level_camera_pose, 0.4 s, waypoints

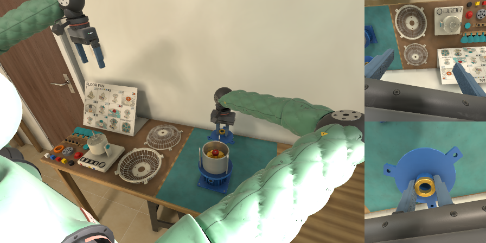R 150 662 783, 0 100 0, -92 0 38, 32. L -359 236 739, 0 100 0, -78 0 63, 110. Base. Camera 1571, -5 59 81, 100 8 0
R538665446500600500408500538032 L410559435500600500422500563110 B500500500

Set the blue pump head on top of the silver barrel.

R537641444500600500408500538021
